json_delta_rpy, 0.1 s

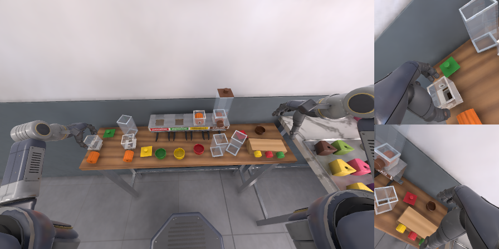R 420 -387 1045, 0 0 -100, 100 0 0, 96, tips 15 -12 123, 21 106 124, 4 106 125, -13 107 122, -28 104 102. L 502 472 876, 0 0 -100, -100 2 0, 69, tips 15 -4 125, 24 -89 125, 6 -89 125, -10 -40 66, -21 -39 60. Base. Camera 110 -3 1419, 65 -3 -76, -4 -100 0

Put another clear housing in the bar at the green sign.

{"left": {"position": {"x": 0.3, "y": 0.1, "z": -2.3}, "grip": 0.73}}
